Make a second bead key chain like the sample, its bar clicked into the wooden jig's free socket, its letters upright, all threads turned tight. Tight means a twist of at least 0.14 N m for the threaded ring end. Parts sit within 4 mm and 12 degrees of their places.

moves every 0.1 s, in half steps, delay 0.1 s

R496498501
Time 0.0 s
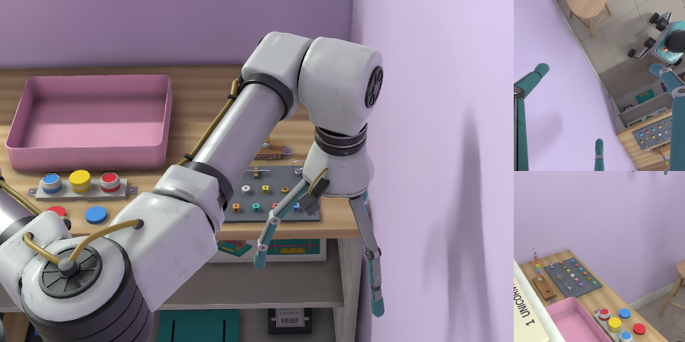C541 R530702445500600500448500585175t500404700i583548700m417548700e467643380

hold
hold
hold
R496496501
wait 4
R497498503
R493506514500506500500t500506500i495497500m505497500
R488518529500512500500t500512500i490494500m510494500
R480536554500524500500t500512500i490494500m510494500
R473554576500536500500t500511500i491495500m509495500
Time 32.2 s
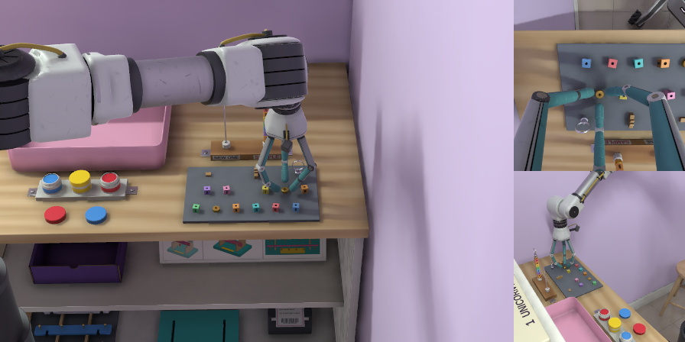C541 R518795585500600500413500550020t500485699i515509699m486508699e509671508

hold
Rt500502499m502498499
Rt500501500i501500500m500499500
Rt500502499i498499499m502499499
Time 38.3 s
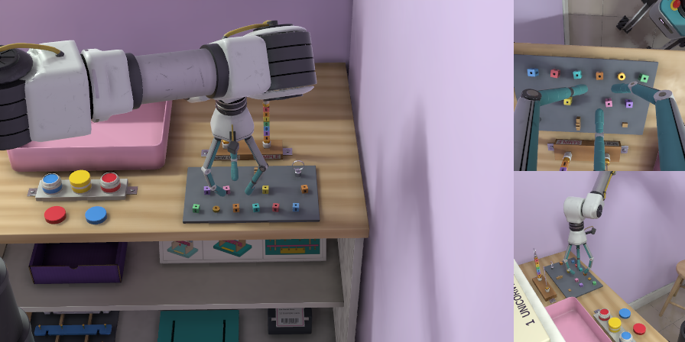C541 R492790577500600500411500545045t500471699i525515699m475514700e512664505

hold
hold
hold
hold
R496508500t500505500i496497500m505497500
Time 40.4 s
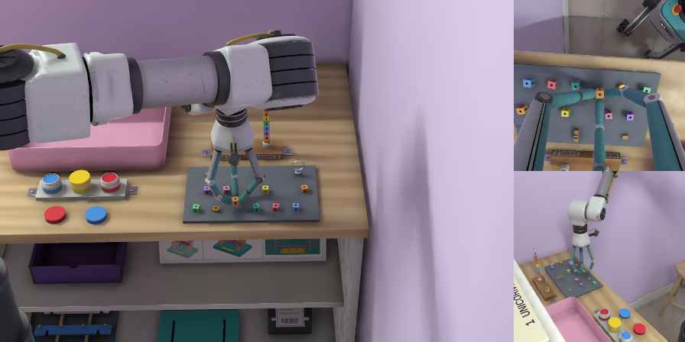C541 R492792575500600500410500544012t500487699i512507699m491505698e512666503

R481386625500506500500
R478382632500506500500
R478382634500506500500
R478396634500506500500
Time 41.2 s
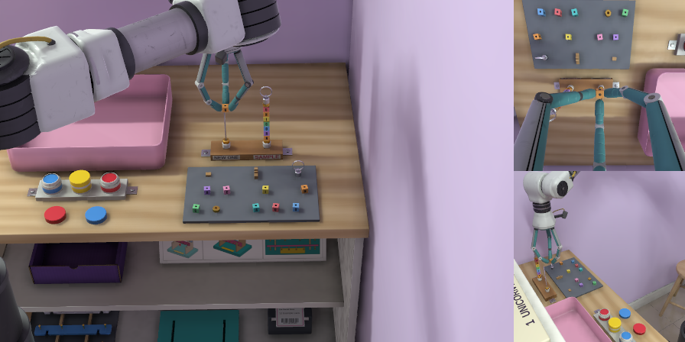C541 R487761614500600500413500550012t500487699i512507699m491505698e498655529

R495496526
hold
hold
hold
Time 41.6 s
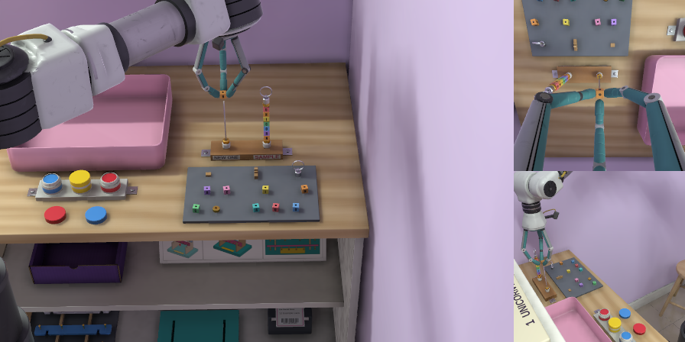C541 R486760621500600500413500550012t500487699i512507699m491505698e493655535

R496498500500498500500
R496498500500496500500
R496498500500494500500
R496500500500494500500
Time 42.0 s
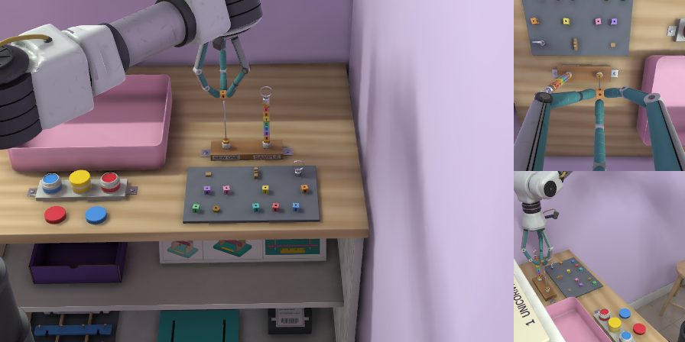C541 R486760621500600500413500549012t500487699i512507699m491505698e493655535

R496500500500494500500
R496498500500494500500
R498498498500494500500
R498498498500492500500
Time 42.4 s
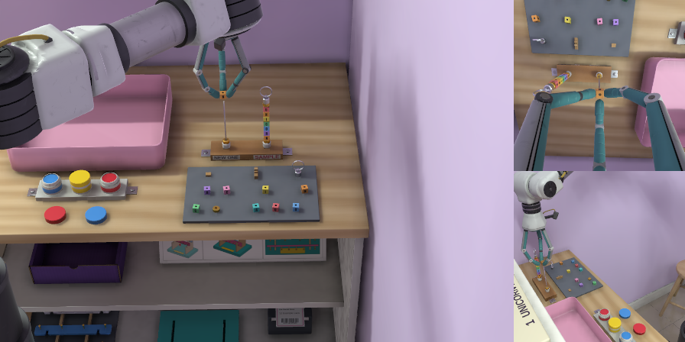C541 R486760621500600500411500546012t500487699i512507699m491505698e493656535

hold
R496498500500494500500
R496498500500494500500
R496498500500492500500
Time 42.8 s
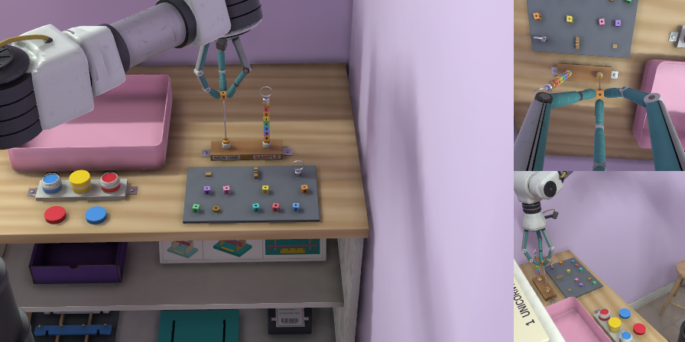C541 R486760621500600500410500543012t500487699i512507699m491505698e493656534

R496498500500492500500
R498498500500494500500
R498498500500494500500
R496498500500494500500
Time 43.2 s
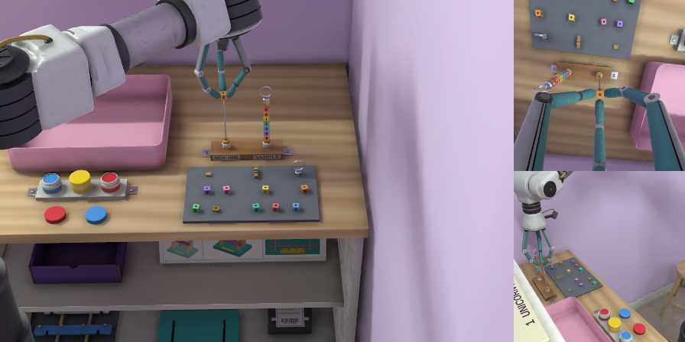C541 R486760621500600500408500539012t500487699i512507699m491505698e493656535

R496498500500494500500
R496498500500494500500
R496498498500494500500
R496498498500492500500
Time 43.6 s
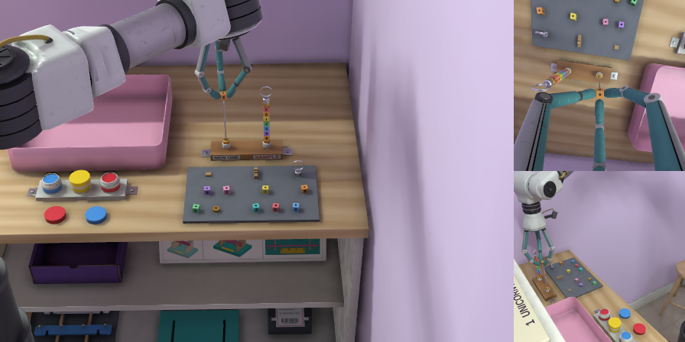C541 R486761621499600500407499536012t500487699i512507699m491505698e493656535

hold
R498500500500492500500
hold
R498498500500494500500
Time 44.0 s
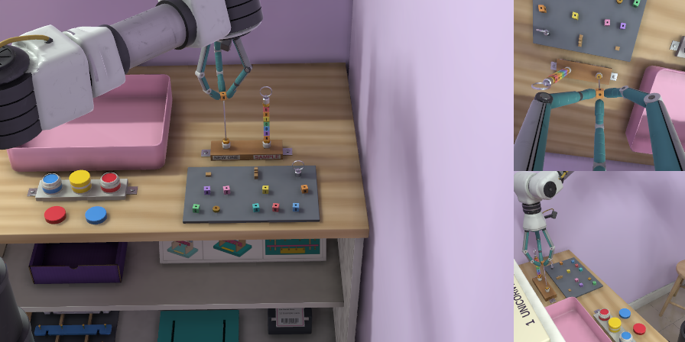C541 R486761621499600500405499533012t500487699i512507699m491505698e493656534

R496498500500494500500
R496498500500492500500
hold
R496498500498494500500
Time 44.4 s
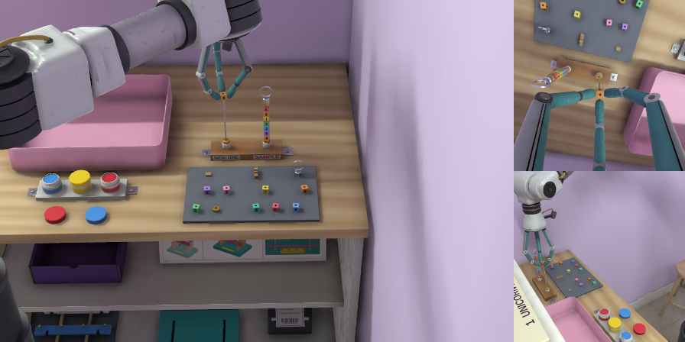C541 R486761621499600500404499529012t500487699i512507699m491505698e493657534

R496498498498494498500
R496498498500492498500
R496498498500492500500
R498498500500494500500i497499499
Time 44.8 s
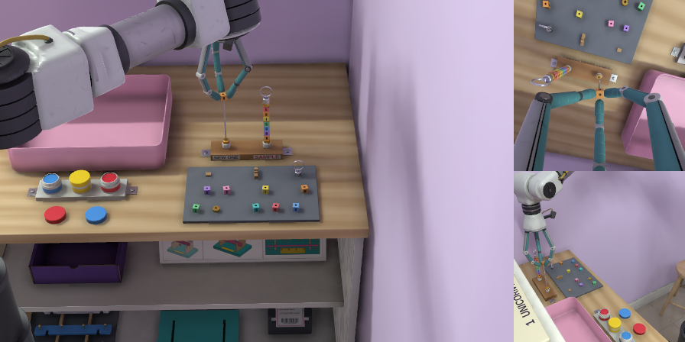C541 R485761621499600499403500526012t500487699i512507699m491505698e492657535

R498498500500494500500
R496500500500494500500
R496500500500494500500
R496500498500494500500
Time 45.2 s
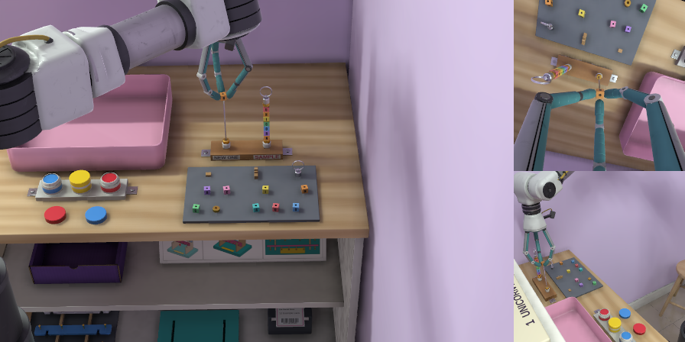C541 R486761621499600499403499523012t500488699i511508699m491505698e492657535

R498502498500494500500i499497499
R496508500
R498518500
R496532500e489518507
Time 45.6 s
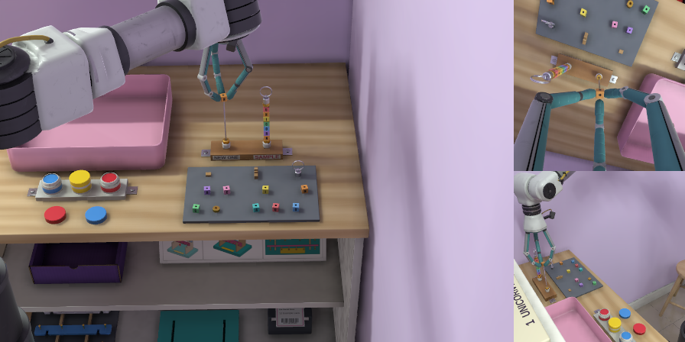C541 R486762621499600499402499520012t500488699i511508699m491505698e492658535

R496558500e483536510
R496584500e474552515
R498606500e466572516
R498616498e457580521
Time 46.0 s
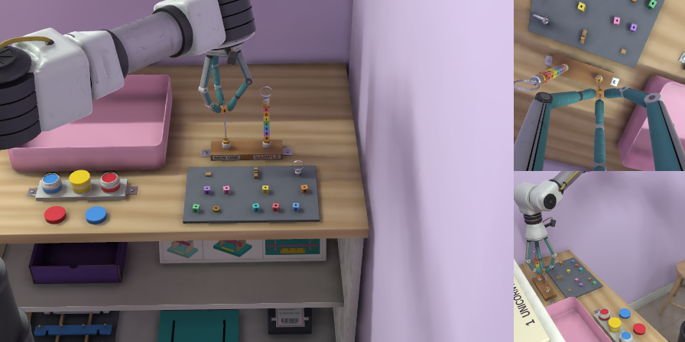C541 R486772621499600499402499520012t500488699i511508699m491505698e490662536

R498600498
R496576498
R496544500
hold
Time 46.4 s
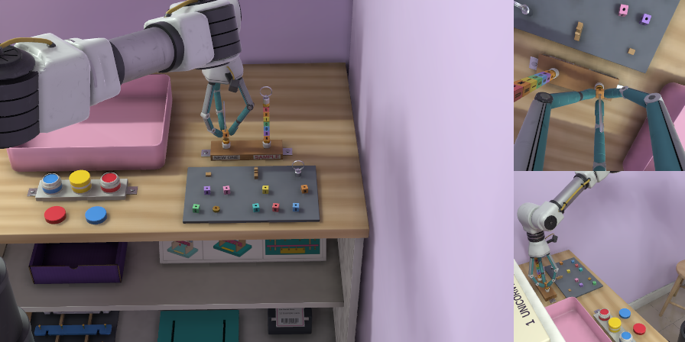C541 R486787621499600499402499520012t500488699i511508699m491505698e484673539

hold
hold
R498498498
hold
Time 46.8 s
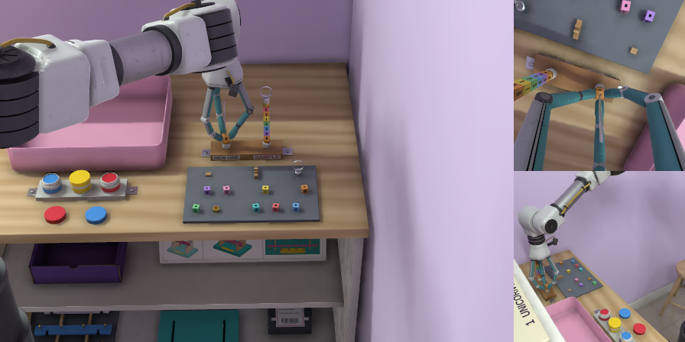C541 R485789621499600499402499519012t500488699i511508699m491505698e483675539

Rt500501500i499498500
Ri500499500
R498500500t500499500i501500500m499500500
Rt500498500i501501500m499501500
Rt500497500i502501500m498501500
Rt500497500i502501500m497502500
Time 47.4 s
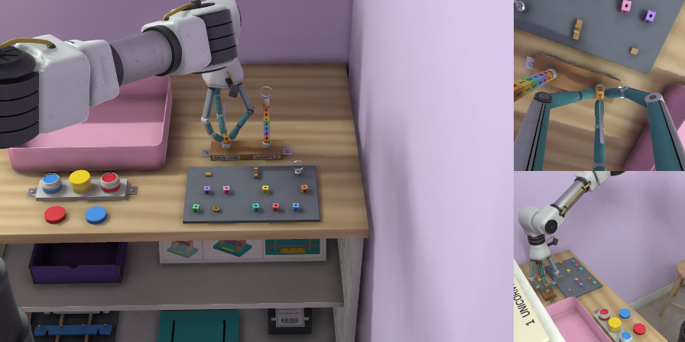C541 R486789621499600499402499519014t500486699i513508699m491506698e483675539

Rt500494500i506503500m493504500
Rt500489500i511506500m488507501
Rt500488500i511505500m488507501
Rt500492500i506503501
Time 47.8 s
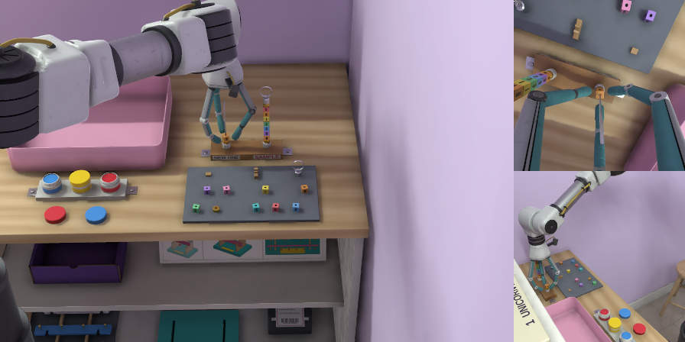C541 R486789621499600499402499519034t500476699i521513699m481511699e483675539

hold
hold
Rm499500500
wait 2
R496498498
R496496498
R495480495
R491464489502500498500
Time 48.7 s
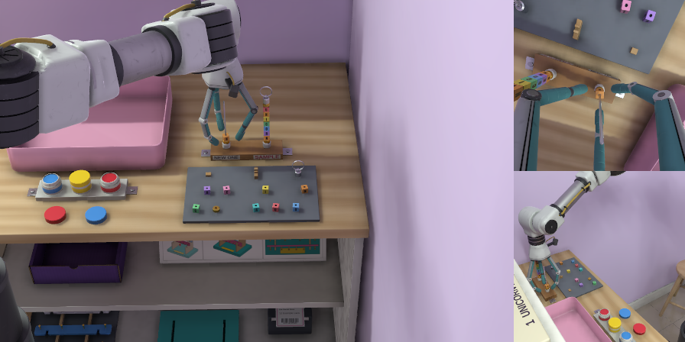C541 R486789621499600499402499520045t500471699i525515700m475514699e483675539

R478462461502506498500
R466474427502514498500e571456448
R462494393500524500500e579462431
R465512373500532500500
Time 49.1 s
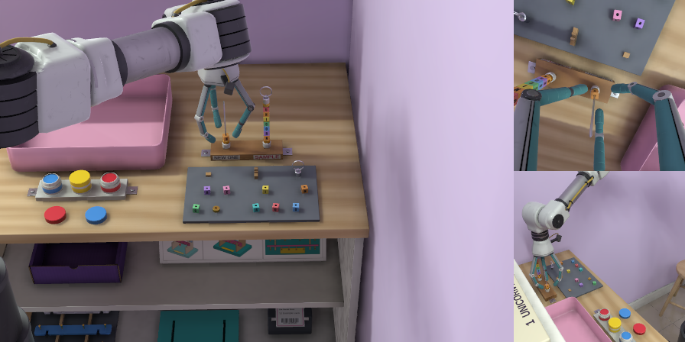C541 R483785617500600500402500522045t500471699i525515700m475514699e490670534

R470524365500536502500
R473530370500534502500
R477528392500524502500
R481526421
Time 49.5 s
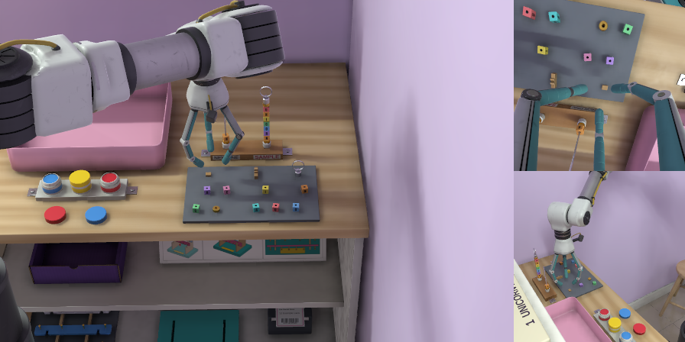C541 R479787600500600501407500537045t500471699i525515700m475514699e502667521

R485516454498506500500e513504479
hold
hold
hold
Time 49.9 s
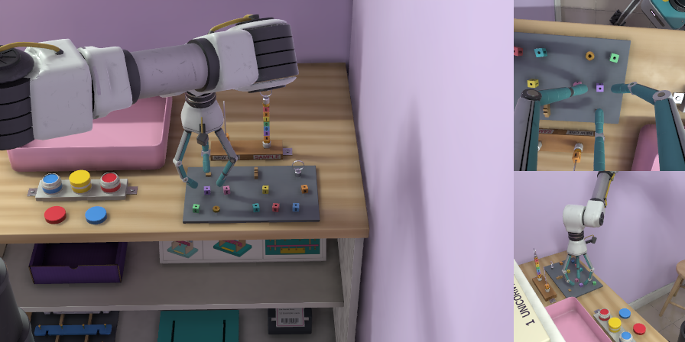C541 R477791587500600500410500544045t500471699i525515700m475514699e506668516

R498498500
hold
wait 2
R496508500t500506500i494497500m505497500
R496516500t500511500i490494500m510495500
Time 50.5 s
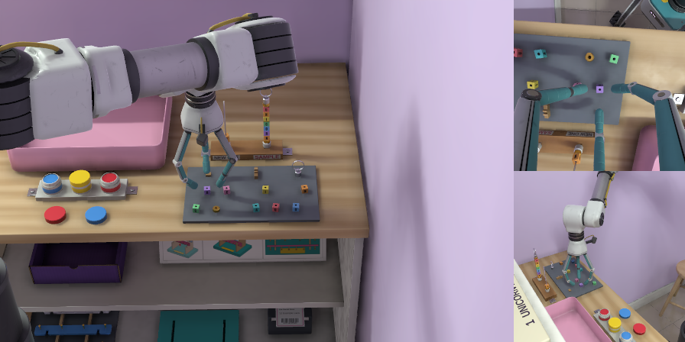C541 R477791587500600500410500544045t500471699i525515700m475514699e505668516

R496524500t500512500i489493500m510494500
R498526500t500502500i498499499m501500500
R498520500t500502499i496498498m503498499
R498514500t500502500i497498500m502499500
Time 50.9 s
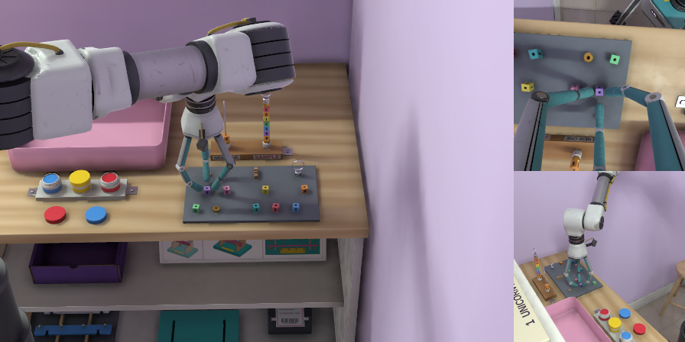C541 R477795587500600500410500544025t500481700i515509699m483510699e505670517

Rt500504500
Rt500504501m503498501
Rt500502499i498499499m503498499
Rt500502499i497498499m503498499
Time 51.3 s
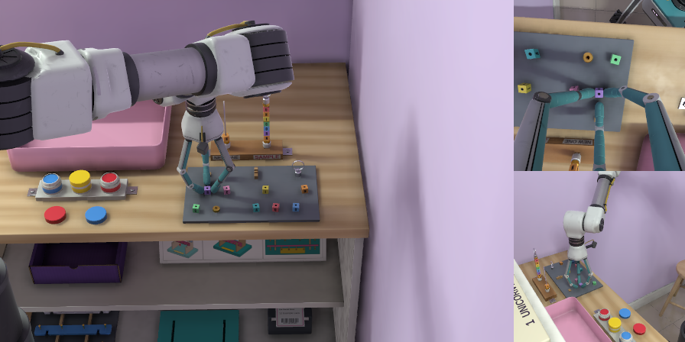C541 R477797587500600500410500544016t500485700i512507700m487508700e504671517

Rt500502499i496498499m503498499
Ri497498499
R498494500i498498499
R498480502t500502500i499497499
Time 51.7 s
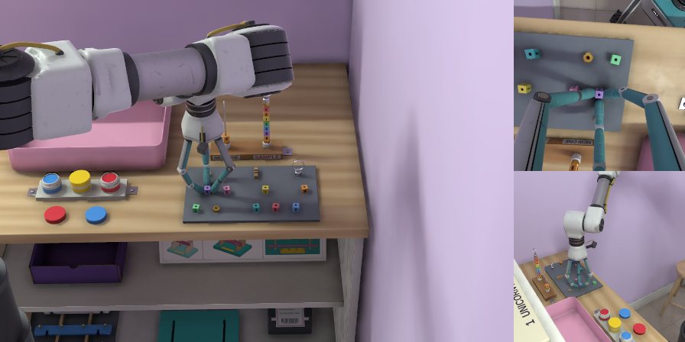C541 R477797587500600500410500544012t500486699i510507699m490505698e504671517

R501462510500502500500
R505434529
R510412552500504500500e498450520
R516390572500504500500e493442527
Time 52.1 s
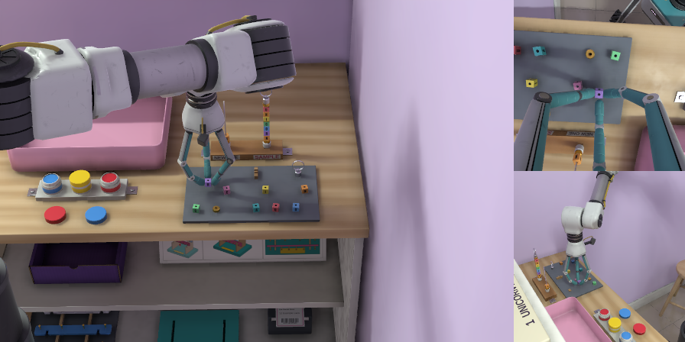C541 R478791589500600500411500545012t500486699i510507699m491505698e505669517

R520380585500506500500e486440537
R521374591500506500500e479440542
R521376595500506500500
R522392599500506500500
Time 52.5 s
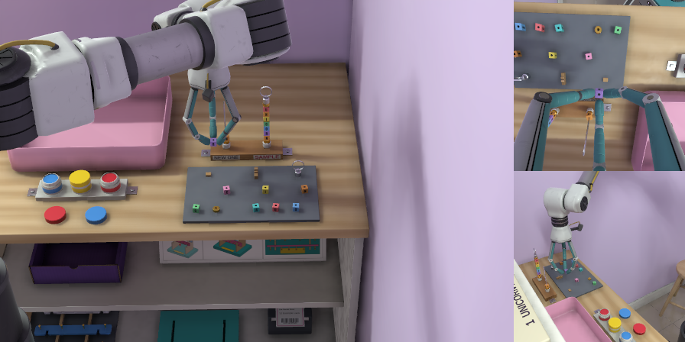C541 R481773602500600500412500548012t500486699i510507699m491505698e503660522

R522416601
R520450589
R516476570
R509492541
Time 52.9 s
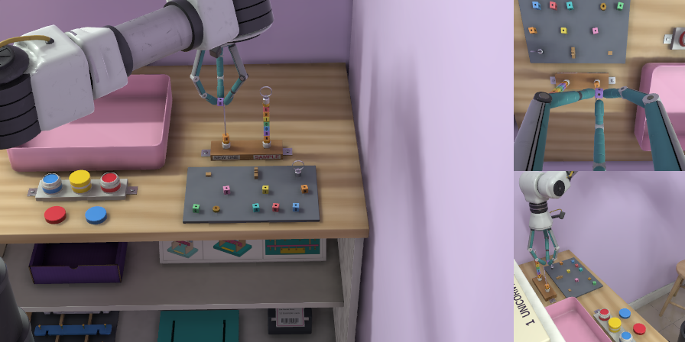C541 R485760617500600500413500550012t500486699i510507699m491505698e497655530

R504496521
hold
hold
hold
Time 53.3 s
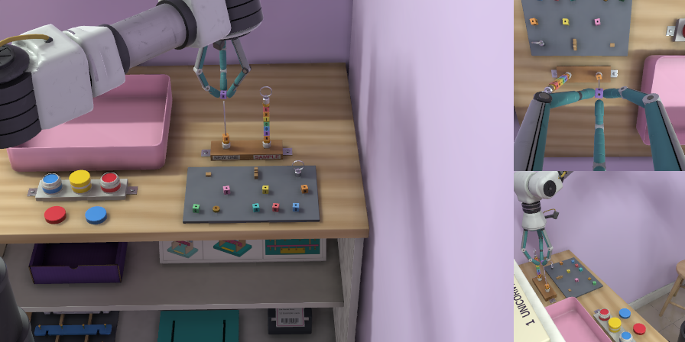C541 R486760621500600500413500550012t500486699i510507699m491505698e493656534

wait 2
R498498500500496498500
hold
R496498500500494500500
R496498500500494500500
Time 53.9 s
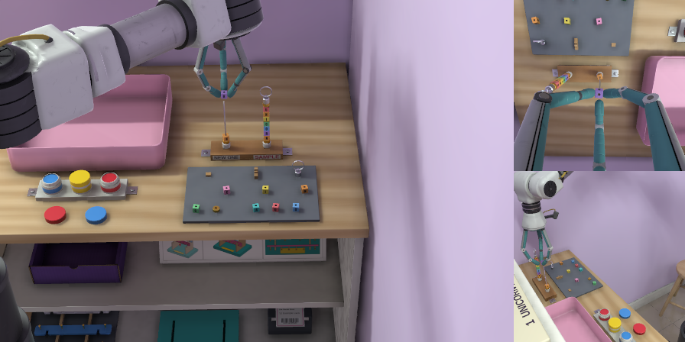C541 R486760621500600500412500548012t500486699i510507699m491505698e493656534

R496500498500492500500
R496500498500492500500
R496500498500492500500
R496498500500494500500
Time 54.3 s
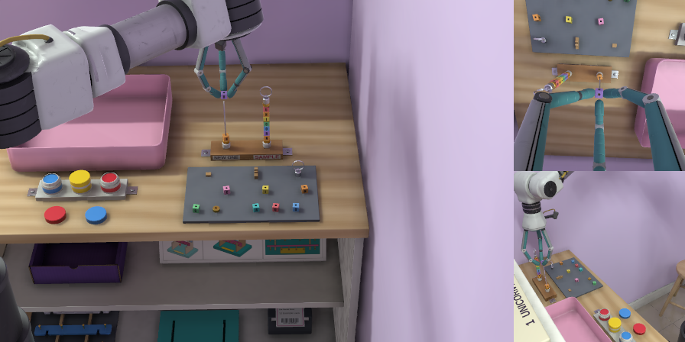C541 R486760621500600500411500545012t500486699i510507699m491505698e493657534

R496498500498494500500
R496498500498494498500
R496498500498492498500
hold
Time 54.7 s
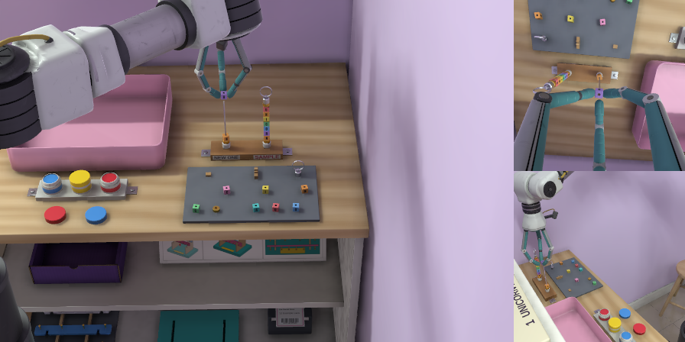C541 R486760621500600500409500542012t500486699i510507699m491505698e493657534

R496498500500494500500
R496498500500494500500
R496498500500492500500
R496498500500492500500
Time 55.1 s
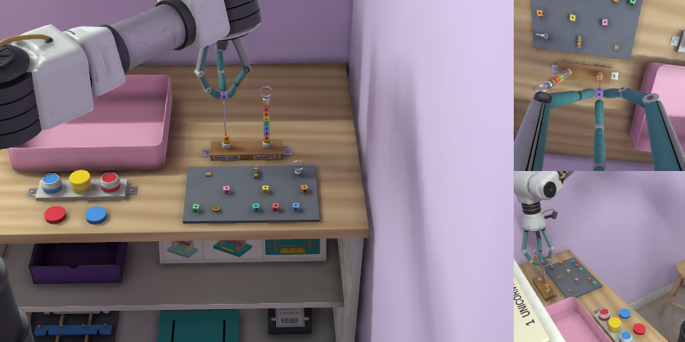C541 R486760621500600499408501539012t500486699i510507699m491505698e492657535

hold
R496498498500494500500e498498504
R496500498500494500500
R496498498500492500500
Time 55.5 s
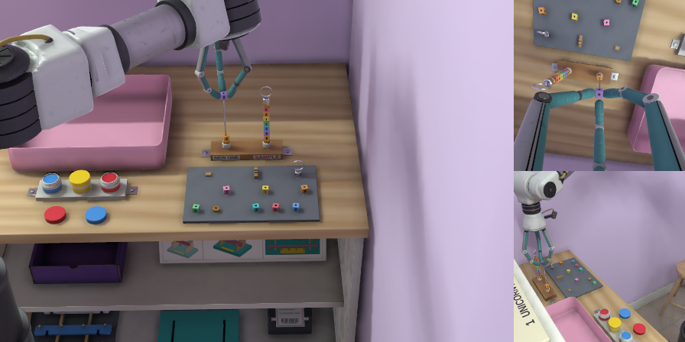C541 R486761621500600499406501535012t500486699i510507699m491505698e492657535

R496498500500492498500
R498498500500492498500
hold
R496498500500494500500
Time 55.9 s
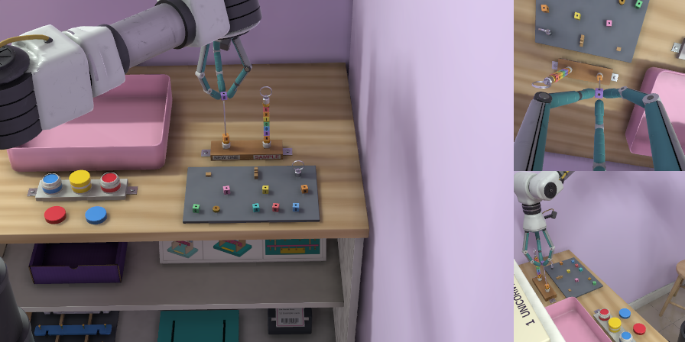C541 R486761621501600499405501531012t500486699i510507699m491505698e492656535

R496498500500494500500
R496498500500492500500
hold
R496498500500494500500
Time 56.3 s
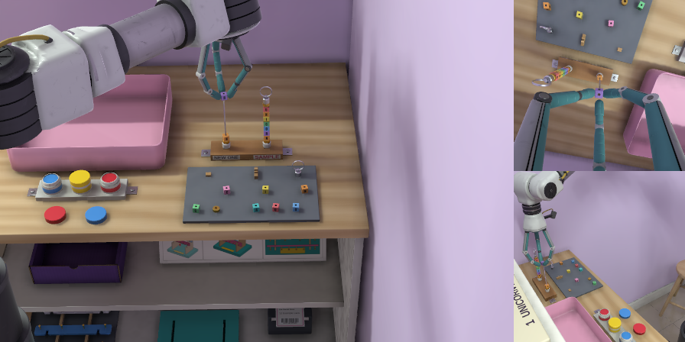C541 R486761621501600499404501528012t500486699i510507699m491505698e492657535

R496498500500494500500
R496498498500492500500
R496498498500492500500
R496498498498492500500
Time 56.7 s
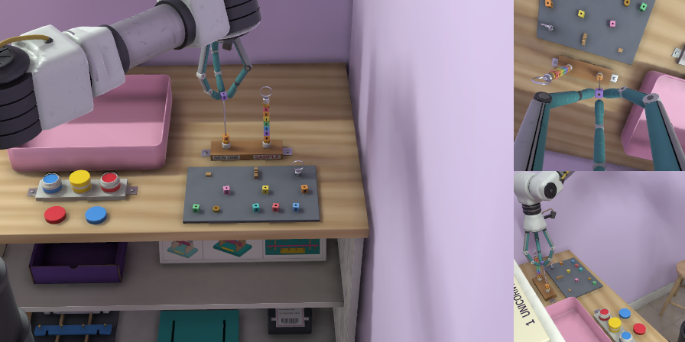C541 R485761621501600499403501524012t500486699i510507699m491505698e492657535

R496498500498494498500
R496500500500494498500
R496500500500494498500
R498498498500492500500
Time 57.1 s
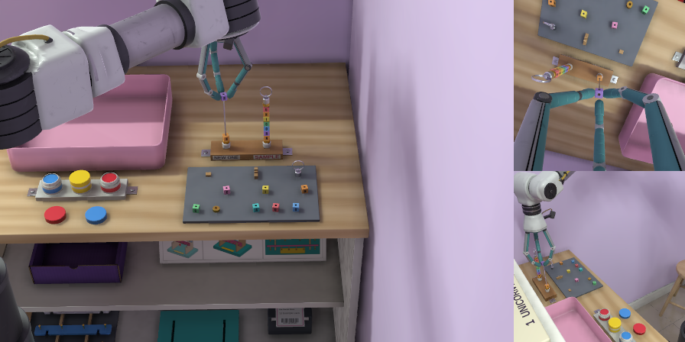C541 R485761621501600499402502521012t500486699i510507699m491505698e492657535

R496498498
R496498500500494500500
R496498500500494500500
R496500500500492500500
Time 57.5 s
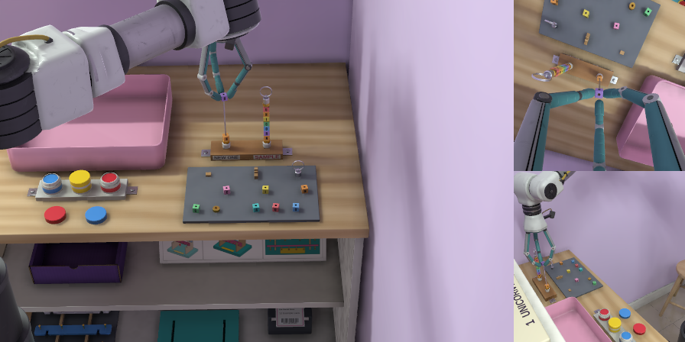C541 R485761621501600499402501518012t500486699i510507699m491505698e492657535

R496502500
R496508500
R496518500
R496542500500498498500
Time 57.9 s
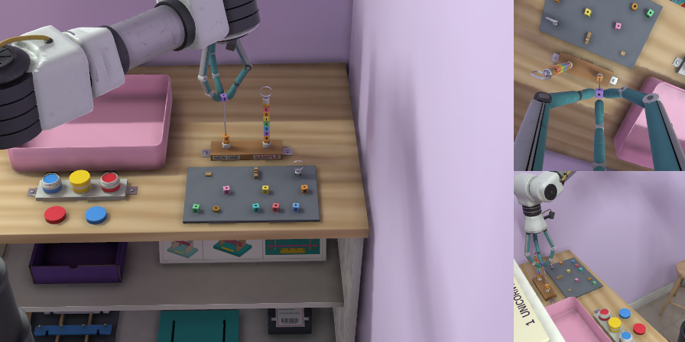C541 R485762621501600499401501514012t500486699i510507699m491505698e492658535

R498566498e480538514
R498594498
R498608500
R496602498500500500500
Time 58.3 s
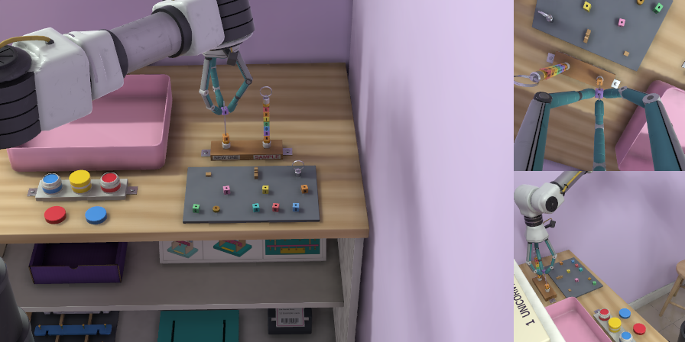C541 R485773621502600499401502513012t500486699i511507699m491505698e490663537

R496578500
R496546500
hold
hold
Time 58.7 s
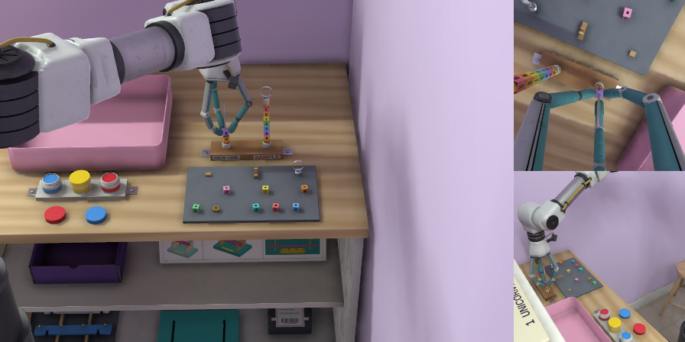C541 R485785621501600498401501514012t500486699i511507699m491505698e485672538

hold
hold
hold
Ri499498500
R498500498t500501500i500499500
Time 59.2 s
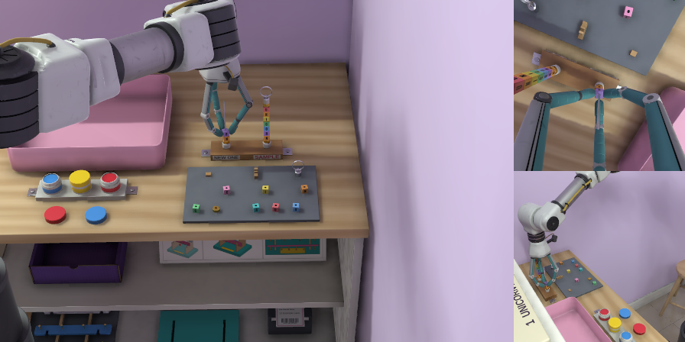C541 R485786621501600499401502514012t500486699i510507699m491505698e484673538

Rt500499500i501500500
Rt500498500i501501500m499501500
Rt500498500i502501500m498501500
Rt500497500i502501500m497502500
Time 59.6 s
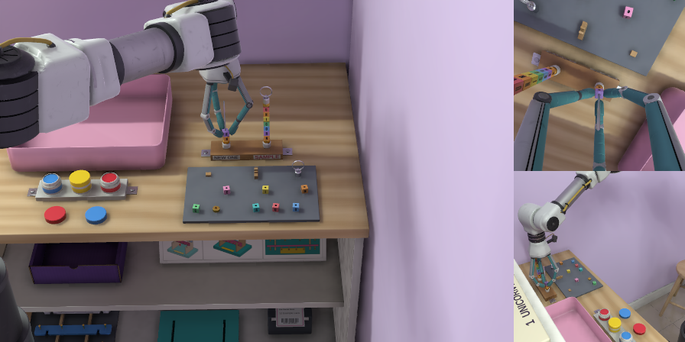C541 R485786621501600499401502514014t500485700i511507699m491505698e484673538

Rt500494500i506503500m494504500
Rt500490500i510505500m489506501
Rt500490500i511506500m488507501
Rt500493500
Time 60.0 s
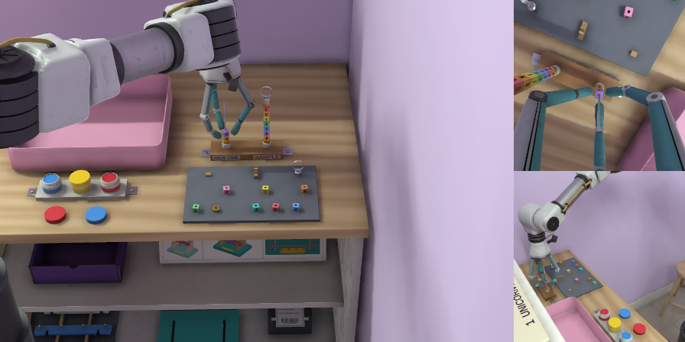C541 R485786621501600499401502514028t500478700i517510699m484509699e484673538

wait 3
R496498500
hold
hold
R496496498
R495478495502500502500
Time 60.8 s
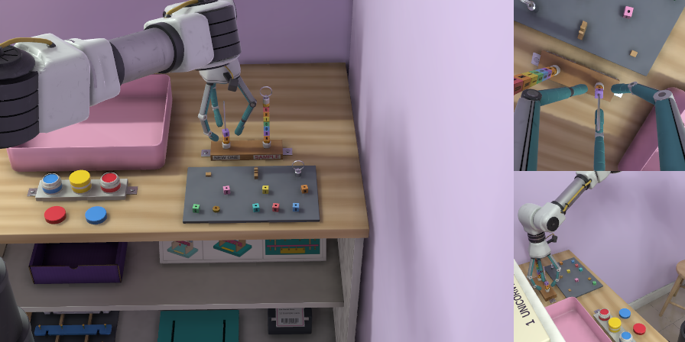C541 R485786621501600499401502514045t500471700i525515699m476514699e484673538

R492462485
R488470452504510502500e557464460
R484494414502518502500e574468434
R496526379502528502500e582482419
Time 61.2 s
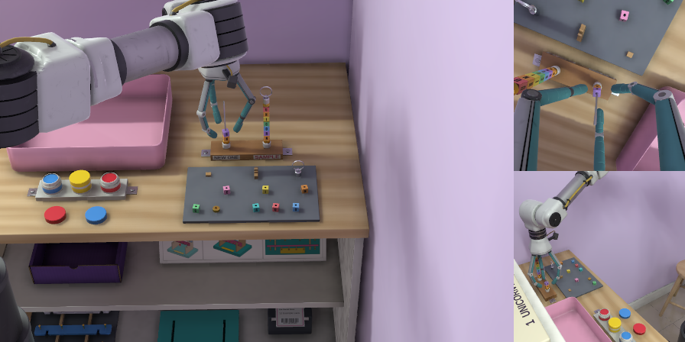C541 R484782619501600500401501514045t500471700i525515699m476514699e489670536

R520542363500534500500
R560538368500536500500
R597524383500536500500
R625508394500534502500e562494401
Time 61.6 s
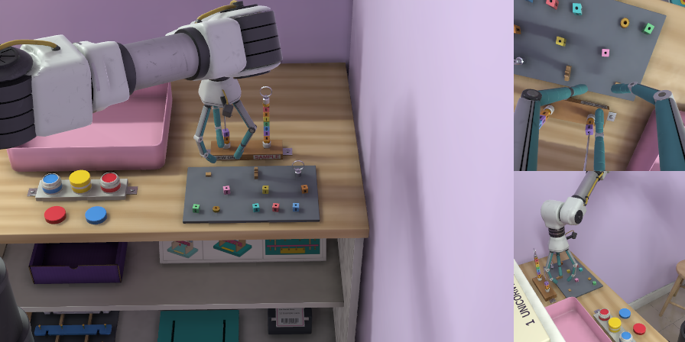C541 R487787600501600500405500530045t500471700i525515699m476514699e502667522

R637502400500532502500e554490404
R638500404498530500500e545490411
R632502409498528500500e536494420
R608508426498522500500e524502436
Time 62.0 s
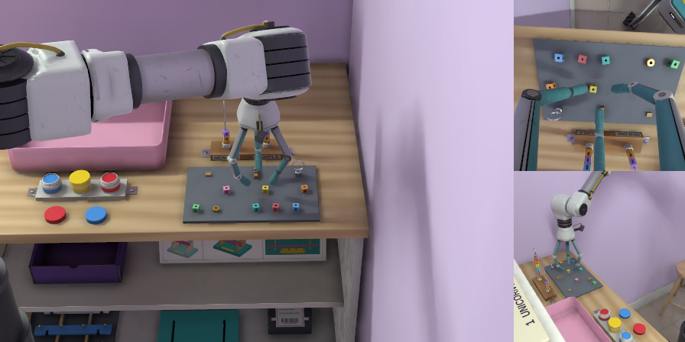C541 R507789584500600501412500547045t500471700i525515699m476514699e511666506

R579514445e513506457
R544512467
R520508484
hold
